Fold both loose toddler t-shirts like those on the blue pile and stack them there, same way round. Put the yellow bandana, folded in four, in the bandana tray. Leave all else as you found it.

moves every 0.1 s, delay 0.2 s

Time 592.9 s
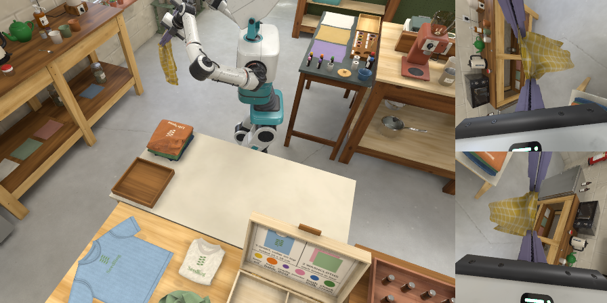C550 R415697626435574482424436508002e478689695 L412700594440575530576564492003e471678505

B503500459
B503500467
B502500476
L500500499 B501500484
R500499499 L500500498 B500500492
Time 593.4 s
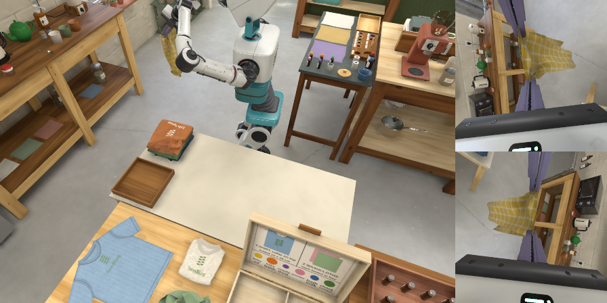C550 R420697647433574493426436520002e494689705 L412700616446575539574564480003e455678520

L500500498 B503500498
R500500499 B509500501
B518500500
R498501501500499500500 B526500500
B534500500
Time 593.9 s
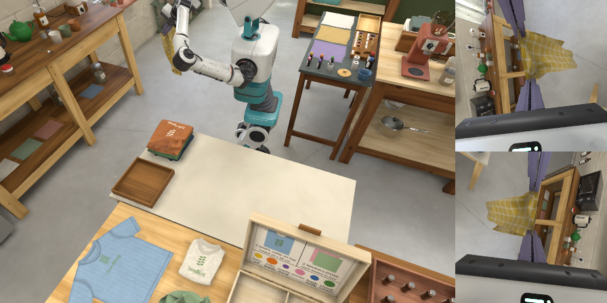C550 R418696649433574494427436521002e495688707 L410700619447574540574564479003e451679522

B541500500
B548500499
R499501501 B554500499
B559500500
B562500500
